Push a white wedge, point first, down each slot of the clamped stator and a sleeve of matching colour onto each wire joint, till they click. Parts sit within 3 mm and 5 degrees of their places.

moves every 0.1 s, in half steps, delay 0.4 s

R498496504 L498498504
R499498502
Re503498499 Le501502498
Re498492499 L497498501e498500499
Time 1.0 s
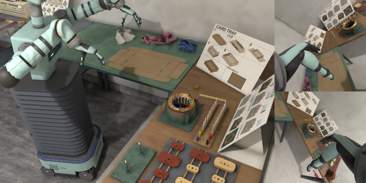C537 R439650500500600500599500485080t513490603i518589604m503590605e361637464 L481648598500600500401500515081t513510603i518411604m503410605e439636667

R496498503e496488498 Le497496501
Re496486498 L496500503e497496501
Re496484500 L498500504e495496502
Re496480500 Le493492501
Re496478500 Le492490503
Re496478500 Le492490503
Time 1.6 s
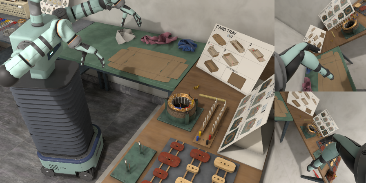C537 R440650500500600500599500485080t513490603i518589604m503590605e360635464 L481648598500600500401500515081t513510603i518411604m503410605e439635667

Re496482498 Le493492501
Re496480498 Le491490500
Re496476500 Le490488502
Re496476500 Le490486502
Re497478501 Le490486502
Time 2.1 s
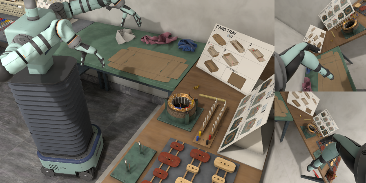C537 R439650500500600500599500485080t513490603i518589604m503590605e357628464 L481649598500600500401500515081t513510603i518411604m503410605e437632668

Re498480499 Le491488500
Re500484500 L498496504e493490501
R498496504e500488500 Le496490500
Re500492500 Le496492500
hold
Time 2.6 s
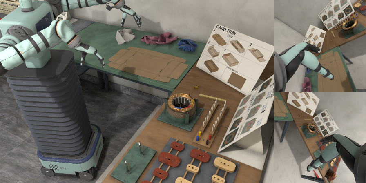C537 R439650500500600500599500485080t513490603i518589604m503590605e355621464 L481649598500600500401500515081t513510603i518411604m503410605e434628669

R497494501e500494500 L496494503e498496499
L496496503e498498499
hold
hold
hold
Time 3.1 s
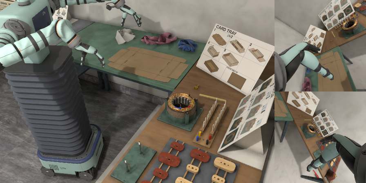C537 R440650500500600500599500485080t513490603i518589604m503590605e354618464 L481648598500600500401500515081t513510603i518411604m503410605e432625670

hold
hold
B503498498
B510495495
R500498500 B517491491
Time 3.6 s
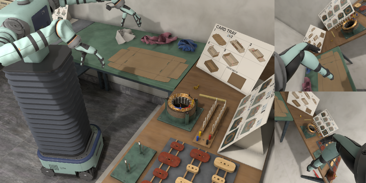C537 R439650500500600500599500485080t513490603i518589604m503590605e354617464 L481649598500600500401500515081t513510603i518411604m503410605e432625670

B524487486
B532483482
B539480479
B545477476
B549474473
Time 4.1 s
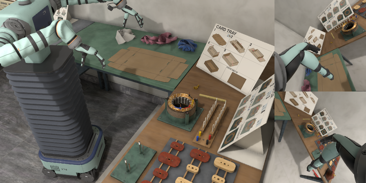C537 R441649495500600500598500483080t513490603i518589604m503590605e356617461 L485648593500600500401500517081t513510603i518411604m503410605e437625665

B553471471
B556469469
B558468467
B559468467
B560468467
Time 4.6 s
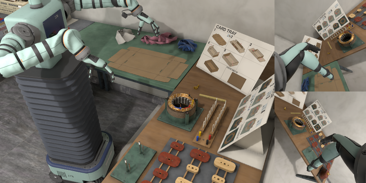C537 R454650469500600500596500474080t513490603i518589604m503590605e364617444 L506649562500600500404500526081t513510603i518411604m503410605e462625641

B559468467
B557469468
B553471471
B549473473
B545476475
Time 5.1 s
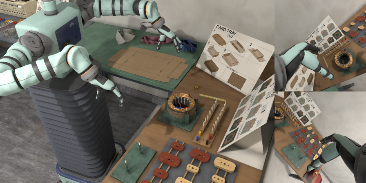C537 R466650431500600500592500462080t513490603i518589604m503590605e373617419 L529648516500600500408500538081t513510603i518411604m503410605e495625602

B540479478
B533483482
B526486486
B519490490
B511495494
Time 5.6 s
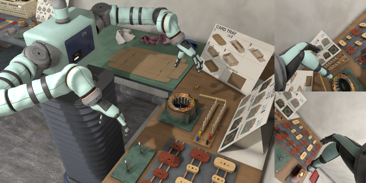C537 R471650398500600501588500452080t513490603i518589604m503590605e378616396 L544648476500600501412500548081t513510603i518411604m503410605e521624564

hold
hold
hold
hold
hold
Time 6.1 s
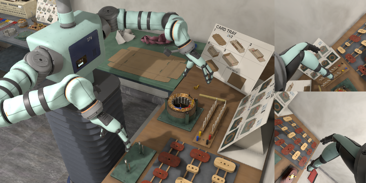C537 R473650385500600501586500448080t513490603i518589604m503590605e380616385 L549649460500600501414499552081t513510603i518411604m503410605e531624546

hold
hold
hold
hold
hold
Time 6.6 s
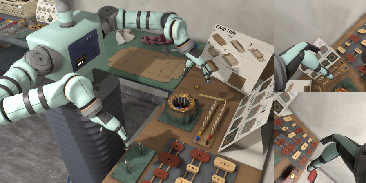C537 R473650386500600500586500448080t513490603i518589604m503590605e380617385 L548648461500600500414500552081t513510603i518411604m503410605e530625546

Li499500500m500508500
Li497500500m500529494
Li496500500m501547476
Li496500500m501543464
Lm502524467
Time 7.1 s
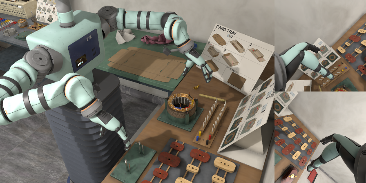C537 R473650386500600500586500448080t513490603i518589604m503590605e380616385 L548648461500600500414500552081t513510603i518411604m503411605e531624546

hold
Lm500502492
Lm501501495
L500500504t500497501i500504501
L498506513t500491501i500510501
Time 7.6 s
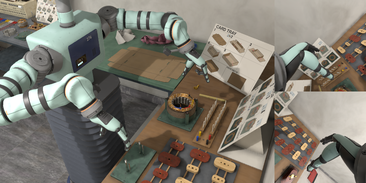C537 R473650386500600500586500448080t513490603i518589604m503590605e380616385 L548648461500600500414500552061t513510603i513412604m505462570e530624546

L495514527t500489501i500512501m500500499
L494526542t500488500i500509499
L495536554t500489500i500508499
L495544567t500488500i500510500
L494550573t500487500i500513500
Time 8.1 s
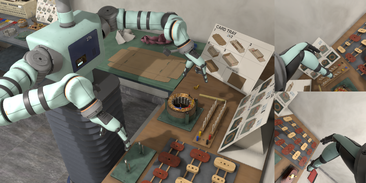C537 R473650386500600500586500448080t513490603i518589604m503590605e380616385 L548650463500600500414500552051t513505605i513420606m506464563e531625547

L493554575t500489500i500512500
L493554575t500490500i500512500
L493554575500502500500t500492500i500505500
L491554574t500491500i500505500
L491552574t500495499i500507498
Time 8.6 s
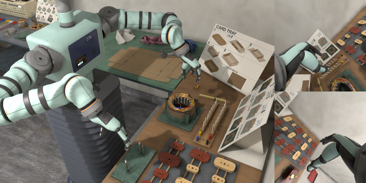C537 R473650386500600500586500448080t513490603i518589604m503590605e380616385 L547662479500600500414500552025t513487605i513436605m505464563e531632563

L493550571t499500500i500501500
L495546563t500499500i500501500
L494538551t501488497i502510497m500500498
L494524538t500498500i500501500m500499500
L497514523t501492498i501507498m500500499
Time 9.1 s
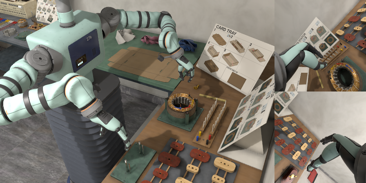C537 R473650386500600500586500448080t513490603i518589604m503590605e380617385 L545678500501600499415501553008t513476604i513448605m505464562e526639585

L499506511t499504501i498494502m500500501
Li499496501
hold
hold
hold
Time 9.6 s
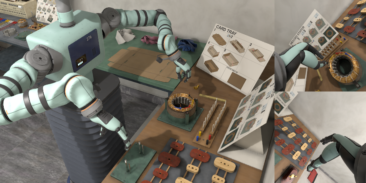C537 R473650386500600500586500448080t513490603i518589604m503590605e380617385 L544686510500600500415500552000t513470603i514452604m505463562e520640598

hold
L496494503
hold
L499496502
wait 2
L504496493
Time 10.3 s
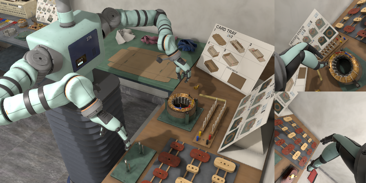C537 R473650386500600500586500448080t513490603i518589604m503590605e380617385 L544686510500600500415500552006t512474604i513448605m505463562e520640598

L510500480498498499500
L519512467499496497500
L528526454499496497500
L534540443499496497500
L537550436497496496500
L538556434497496496500
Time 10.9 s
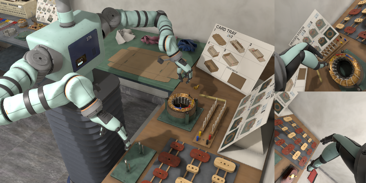C537 R473650386500600500586500448080t513490603i518589604m503590605e380617385 L546687507501600499414501552006t512474604i513447605m505463562e521641596

L537558436497496496500
L536560438498496495500
L534560441498496495500
L527558451496496495500
L521552463496496495500
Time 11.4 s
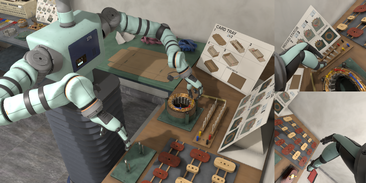C537 R473650386500600500586500448080t513490603i518589604m503590605e380617385 L556700490502600499412502548006t512474604i513447605m505463562e523653578

L514540478
L505528489
L501514498
L499502502499500497500
hold
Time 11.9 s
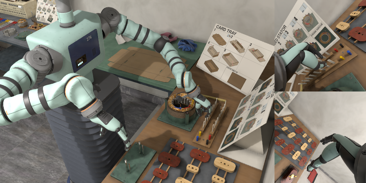C537 R473650386500600500586500448080t513490603i518589604m503590605e380616385 L565716476505600498411505545006t512474604i513447605m505463562e521662560

hold
L499508502t500498500i500502500
L499518502t500495500i500504500
L499516502
L499510502t500496500i500504500
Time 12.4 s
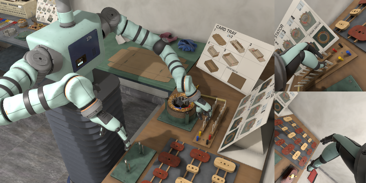C537 R473650386500600500586500448080t513490603i518589604m503590605e380616385 L565719475506600497411507545006t512474604i513447605m505463562e520663558

Lt500496500i500504500
Lt500496500i500504500
Lt500496500i501505500
Lt500496500i501505500
Lt500499499i500502499
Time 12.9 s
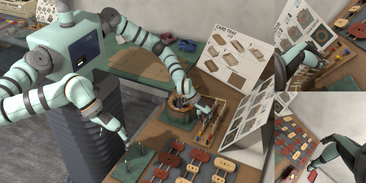C537 R473650386500600500586500448080t513490603i518589604m503590605e380617385 L565723475506600497411507545000t513470604i513451605m505463562e519665557

Lt500498499i500503498m500500498
L499490502i500501499
L499480502i500500499m500500498
L498466504500498500500m500500498
L498454504500500500500
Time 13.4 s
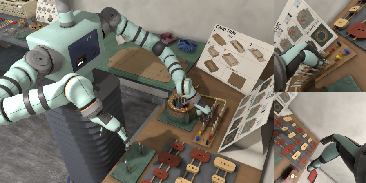C537 R473650386500600500586500448080t513490603i518589604m503590605e380616385 L565723475506600497411507545000t512467605i514456606m505463562e519665557

L494446508500510500500e517472520
L488440514500524500500
L480440521500540500500
L473446527499552502500
L467454535499558502500
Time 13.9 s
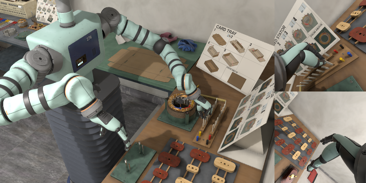C537 R473650386500600500586500448080t513490603i518589604m503590605e380616385 L565715475506600497411507546000t512468605i514457605m505463559e520663558

L462460539499560502500
L457468541501560503500
L454476542501560503500
L453484543499560502500
L454490546499560502500t502496499i500499500
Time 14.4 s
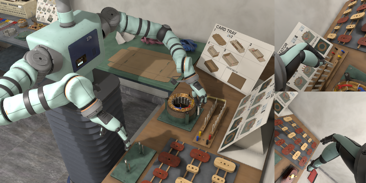C537 R473650386500600500586500448080t513490603i518589604m503590605e380616385 L558701482505600495439507579000t512468605i514457605m505463559e525652573

L452500545499560502500
L454510542499560502500
L463518533502560501500
L474526525502558501500
L484524514499546502500
